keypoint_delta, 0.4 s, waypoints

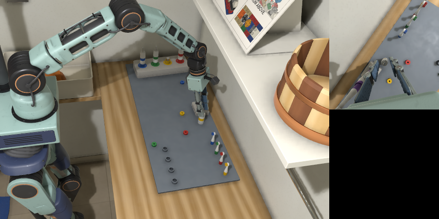R 229 1041 1103, 23 97 -12, -45 0 -89, 37. Base. Camera 1132, 4 69 72, 100 -6 0

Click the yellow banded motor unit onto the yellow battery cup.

R500534500500499499500499499 B499500500
